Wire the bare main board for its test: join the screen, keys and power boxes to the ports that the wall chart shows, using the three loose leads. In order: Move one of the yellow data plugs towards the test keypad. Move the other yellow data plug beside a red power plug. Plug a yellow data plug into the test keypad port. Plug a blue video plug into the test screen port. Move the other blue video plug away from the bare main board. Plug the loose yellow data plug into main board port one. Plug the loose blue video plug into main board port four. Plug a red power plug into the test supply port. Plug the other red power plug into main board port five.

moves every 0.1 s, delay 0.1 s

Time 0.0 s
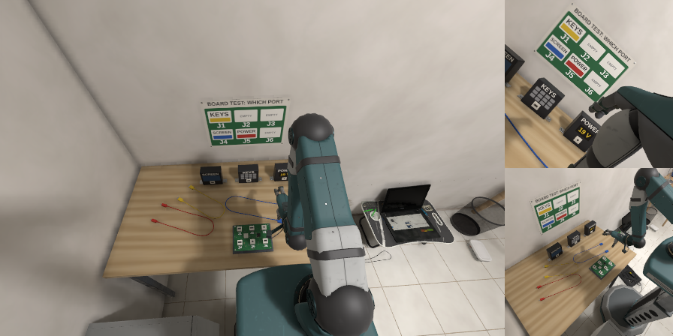C552 R528699357493588547496452588096t515488623i521606624m504606625e533583338 E496551

hold
B498500496
B493500486
B487500471
R501499499 B480501457
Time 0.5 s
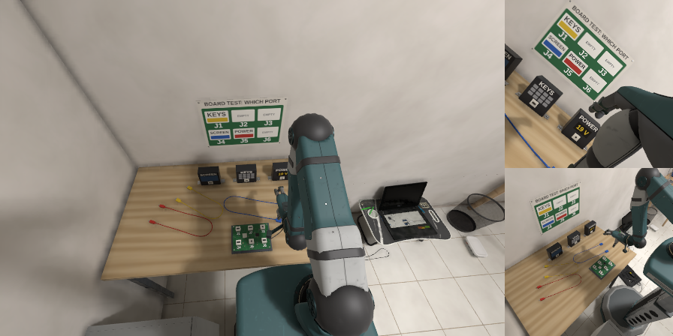C552 R528699357493588547496452588096t515488623i521606624m504606625e533583338 E496551

B474501445
R501500499 B470502437
B467502430
R501500500 B465502427
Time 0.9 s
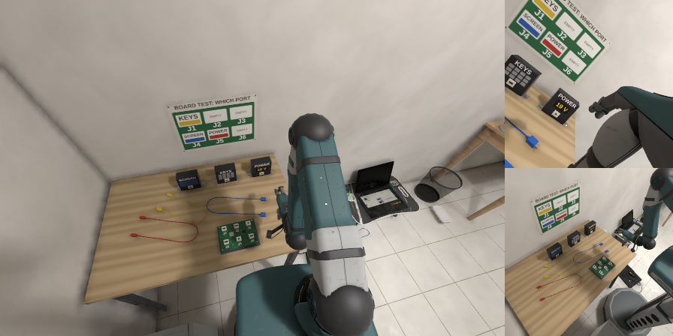C552 R528699357494588547496452588096t515488623i521606624m504606625e531583339 E496551

B465502426
B466502428
R500500500500500500500 B469502433
B473502442
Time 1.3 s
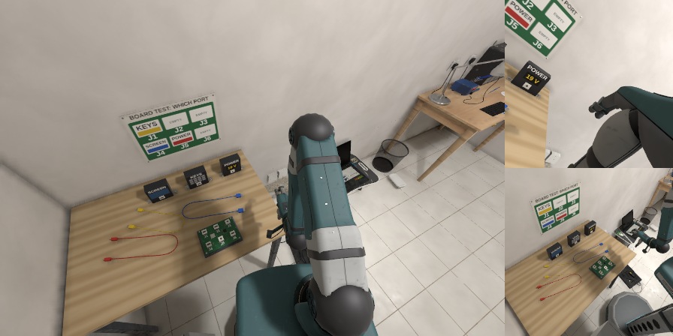C552 R528699358494588547496452588096t515488623i521606624m504606625e531583339 E496551

B478501453
R499500501 B483501466
B490501479
B498500492
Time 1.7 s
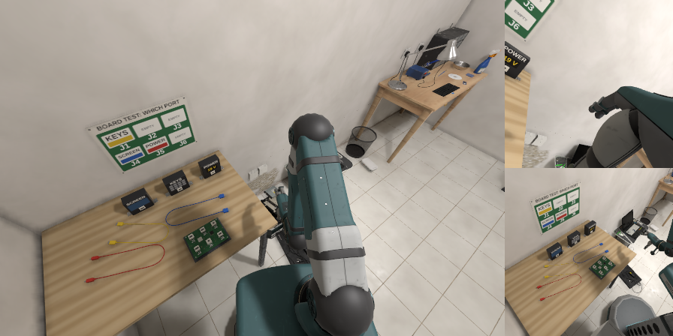C552 R528699358493588548496452588096t515488623i521606624m504606625e533583339 E496551

R499500501 B511500500
B526501501
B541500500
R500502503 B551500497
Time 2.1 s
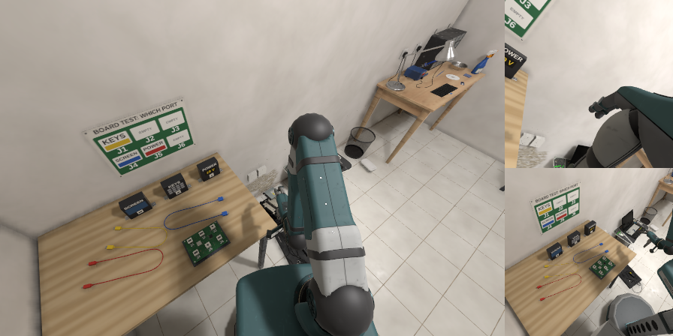C551 R528698358493588548496452588096t515488623i521606624m504606625e534583336 E496551

B555500499
B554500500
B547500499
B536500500
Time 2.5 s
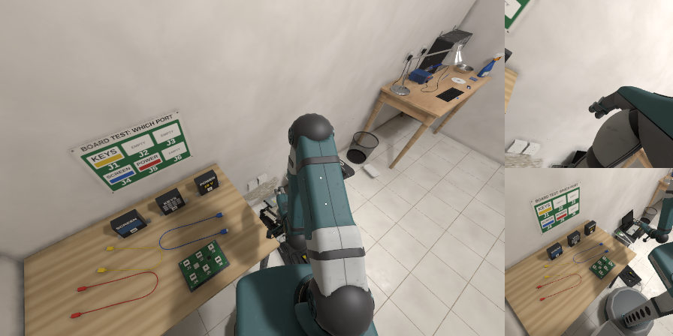C552 R528699357493588547496452588096t515488623i521606624m504606625e533583337 E496551

B520500500
hold
hold
hold
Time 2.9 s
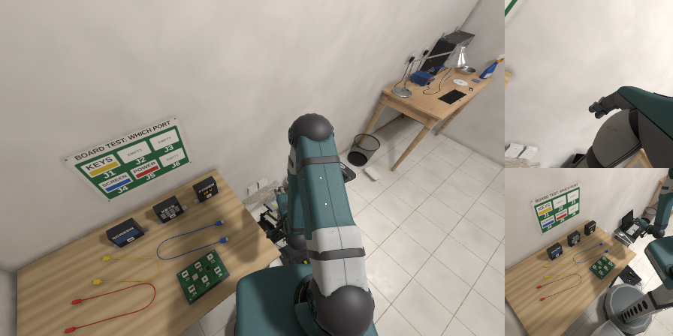C552 R528699357493588547496452588096t515488623i521606624m504606625e533583338 E496551

hold
hold
hold
hold
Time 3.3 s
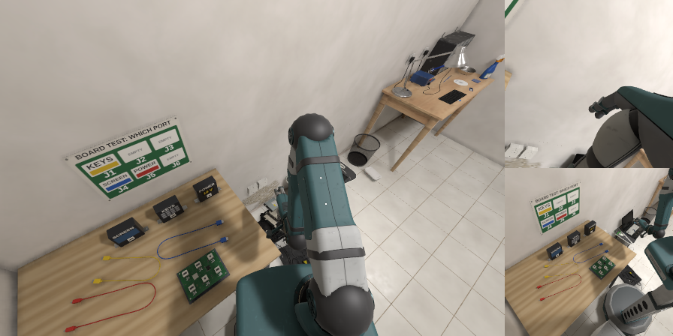C552 R528699357493588547496452588096t515488623i521606624m504606625e533583337 E496551

E508500
E532500
E565500
E598499
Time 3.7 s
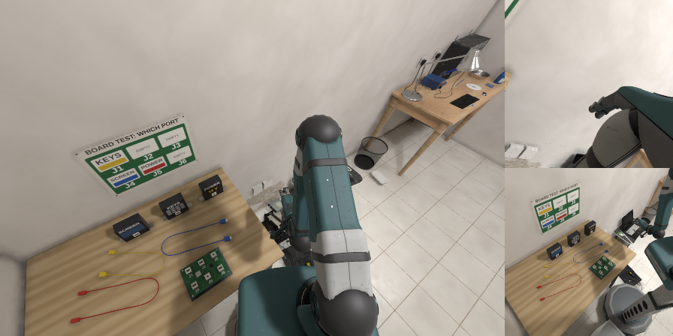C552 R532699356495588548499452588096t515488623i521606624m504606625e537583336 E498551

E617499
E619499
E602499
E569500
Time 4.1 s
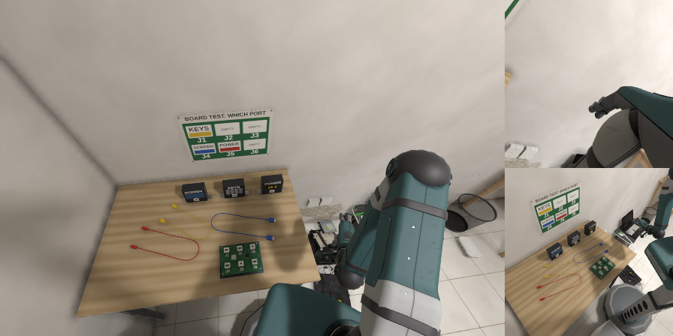C551 R591699323519588544542452577096t515488623i521606624m504606625e585583303 E528551

hold
hold
hold
hold
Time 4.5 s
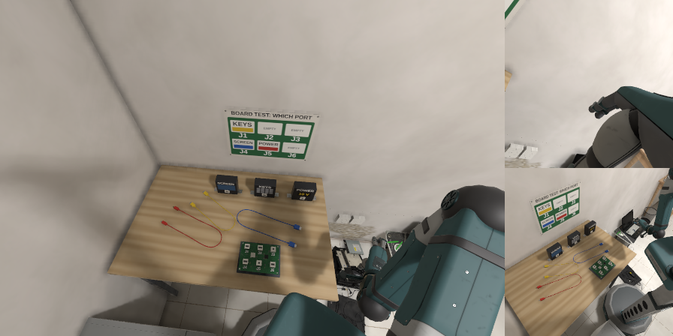C551 R606699306526588540555452568096t515488623i521606624m504606625e597583287 E538551

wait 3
Rm500497500
Ri498500500m500480498
Ri496500500m500453483
Ri495500500m502445459
Rm502462455
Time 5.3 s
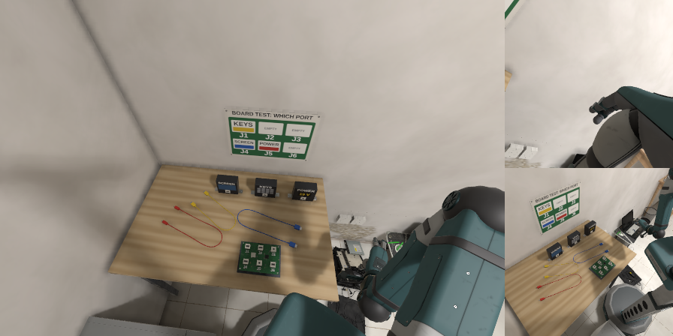C551 R606699305527588540555452568091t515488623i519605624m504581621e598583287 E538551

Ri498500500m502485468
hold
hold
R495499512501498502500t500502501i500498501
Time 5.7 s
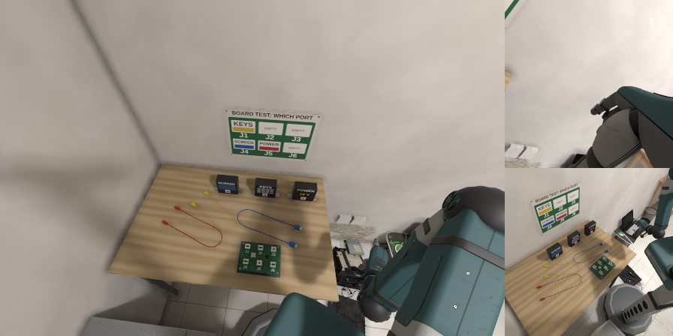C551 R606699305527588540555452568072t515488623i516605624m506544577e598583287 E538551

R489497526502496505500t500512501i500489501
R482496540503494508500i500489501
R474495550503492510500t500512501i499487497
R468495553503492511500t500507499i499487488
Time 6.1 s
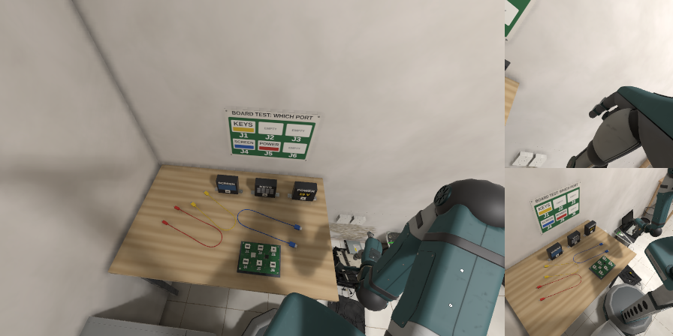C551 R602698316519588544555454570058t515496625i516595625m506543575e591579289 E538551

R464494552503492511500t500504498i501486483
R460494549502492510500t500506493i501490487
R457494547501492510500t500511485i501490493
R453495544501492510500t500510484i501490499
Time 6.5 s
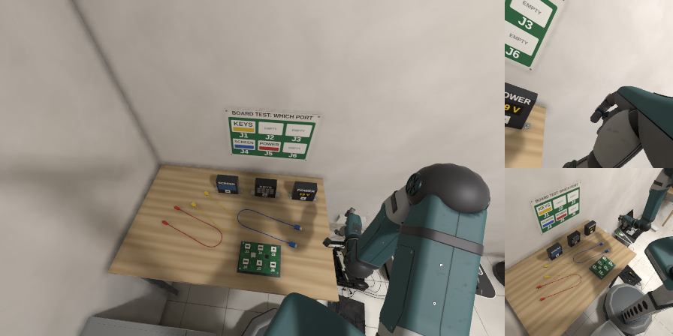C551 R589696335502588548553459574042t515504624i516579611m506543575e577574293 E538551

R451495541501493510500t501510488i501495499
R449495538500493510500t501510495i500496500
R447495536499493510500t501510498i500498500
R445495533499493509500t500501499i501497499m500500499
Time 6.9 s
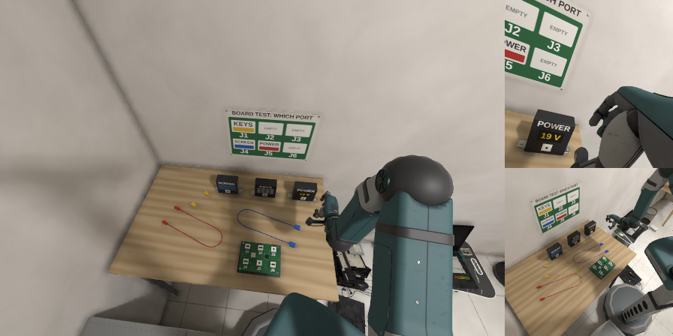C551 R569694354483586548550465579023t516518607i517569608m506543575e563572295 E538551

R443495530499493509500t500506498i502490496m500500497
R442496526498494509500t500502500i500499500m500501500
R440496523498494509500m500500501
R440496520498494508500t501500501i499505502
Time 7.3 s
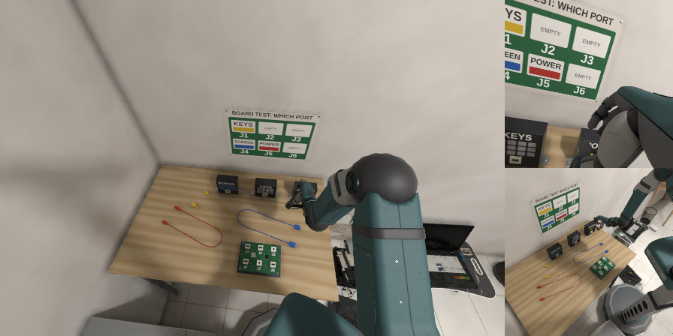C551 R542692370465583543545475585011t517527606i518562606m506543573e551572296 E538551

R439496518498494508500
R438495515497494508500
R437495512497494507500
R437496509497494507500
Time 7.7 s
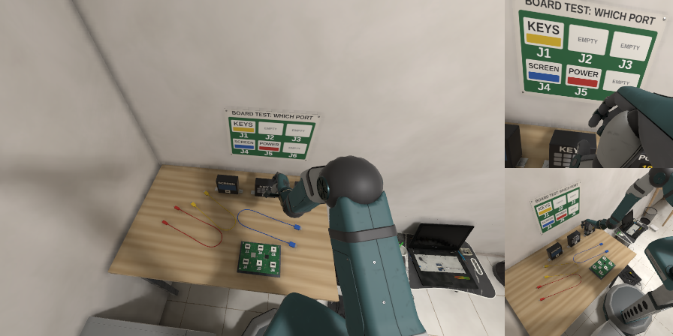C551 R516690378452580536540483590014t517527607i517567608m506543574e539574296 E538551

R436496506497494507500
R437496503497495507500
R439496500496495506500
R450496499497496505500
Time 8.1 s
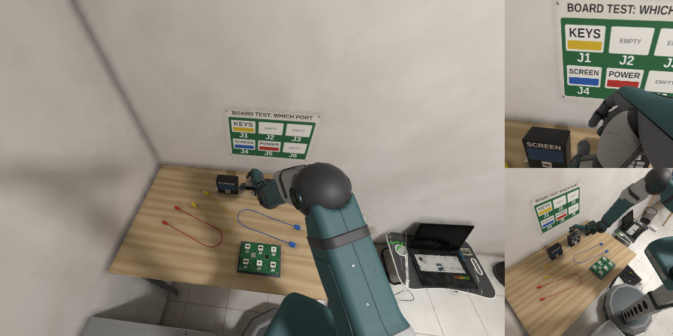C551 R488688381441576528534492594014t518527607i517567608m506543574e527578295 E538551

R463497498498497504500
R481499498
R494499499
hold
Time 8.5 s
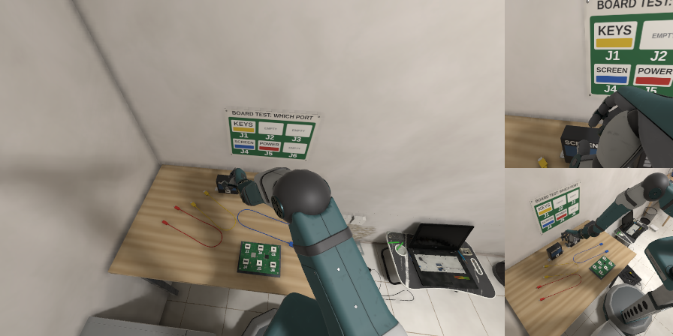C551 R472687380436573522530497595014t518527607i517567608m506543574e520580294 E538551

hold
hold
R500503500e500503500
R500509500e500509500
R500514500e500514500
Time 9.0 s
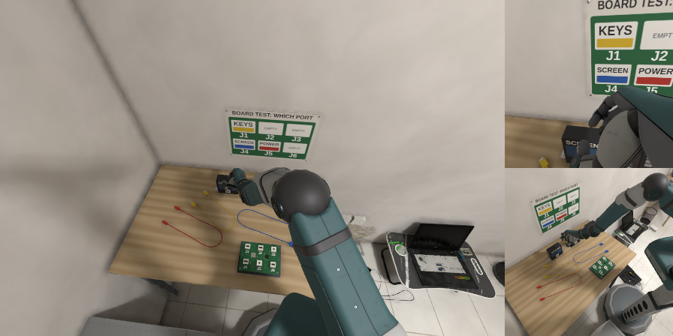C551 R472687380436573522530497595014t518527607i517567608m506543574e520580294 E538551

R500519500e500518500
R500524500e499523501
R500525500e499524501
R500522500e500522500
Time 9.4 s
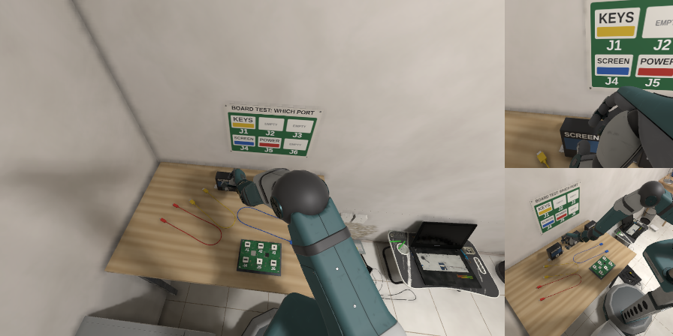C551 R472689380436573522530497595014t518527607i517567608m506543574e520581294 E538551

R501521500e500521500
R501520499e500520500
R500520500e500520500
R500519500e500520500
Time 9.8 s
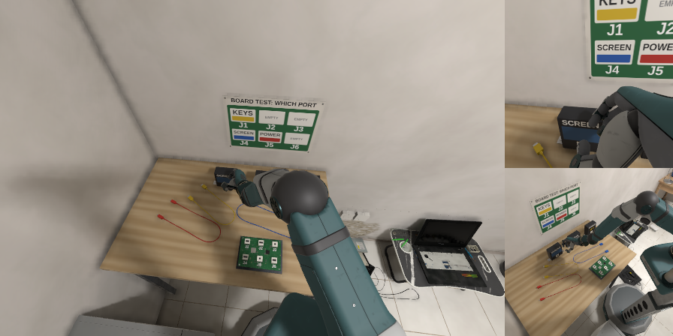C551 R472689380436573523530497595014t518527607i517567608m506543574e520581295 E538551

R500520500e500520500
R500519500e500519500
R500519500e500519500
R500518499e500518499
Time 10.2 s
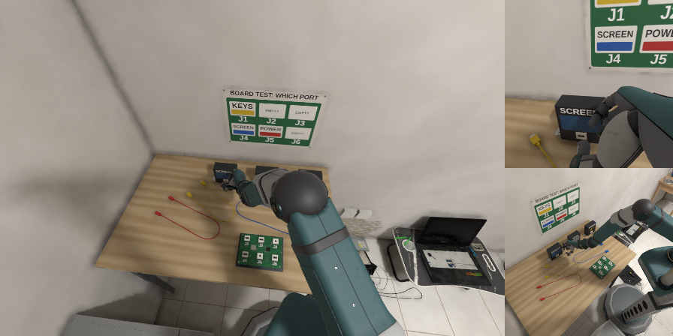C551 R472689380436573522530497595014t518527607i517567608m506543574e520581295 E538551

R500520499e500520500
R500519500e500520500
R501520500e500520500
R501519500e500520500
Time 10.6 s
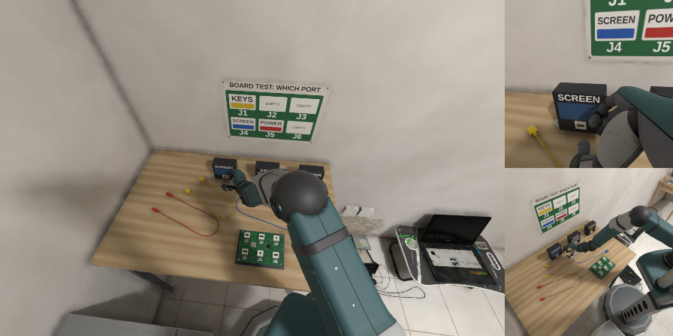C551 R472689380436573522530497595014t518527607i517567608m506543574e520581295 E538551

R500519500e500520500
R500516500e500518499
R500511500e501513498
R500505500
